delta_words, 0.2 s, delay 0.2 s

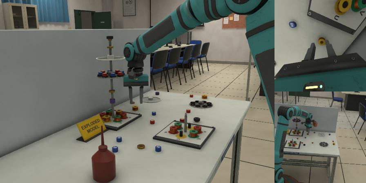R -10 314 1119, 0 100 0, -100 0 -5, 34. Camera 358, 0 23 97, 100 2 0

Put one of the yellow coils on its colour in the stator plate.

R left 6 down 3 away 5 tipaway 0
